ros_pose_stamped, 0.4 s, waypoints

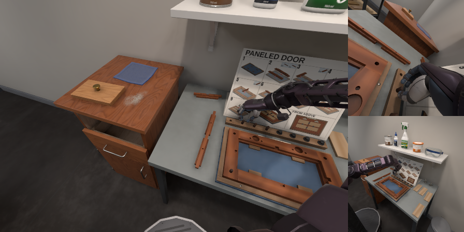R 471 -389 48, 0 0 -100, 70 71 0, 16, tips 12 25 104, 20 53 105, 5 53 106, -8 34 55, -18 33 49. Base. Camera 128 -17 514, 66 -11 -74, -17 -98 0
pose: {position: {x: 0.4706, y: -0.3889, z: 0.0476}, orientation: {x: -0.380, y: -0.925, z: -0.001, w: 0.002}}
gripper: {position: 0.0159}
thumb: {thumb_x: 0.0121, thumb_y: 0.0249, thumb_z: 0.1044}
index: {index_x: 0.0200, index_y: 0.0533, index_z: 0.1053}
middle: {middle_x: 0.0048, middle_y: 0.0535, middle_z: 0.1055}
ring: {ring_x: -0.0080, ring_y: 0.0337, ring_z: 0.0555}
little: {little_x: -0.0182, little_y: 0.0332, little_z: 0.0494}
base: {forward: 0.0000, left: 0.0000, turn_left: 0.000}

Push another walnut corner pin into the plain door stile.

pose: {position: {x: 0.4705, y: -0.3886, z: 0.0372}, orientation: {x: -0.380, y: -0.925, z: -0.001, w: 0.001}}
gripper: {position: 0.0160}
thumb: {thumb_x: 0.0121, thumb_y: 0.0247, thumb_z: 0.1045}
index: {index_x: 0.0199, index_y: 0.0531, index_z: 0.1052}
middle: {middle_x: 0.0048, middle_y: 0.0536, middle_z: 0.1055}
ring: {ring_x: -0.0080, ring_y: 0.0337, ring_z: 0.0556}
little: {little_x: -0.0180, little_y: 0.0325, little_z: 0.0487}
base: {forward: -0.0001, left: 0.0001, turn_left: 0.000}
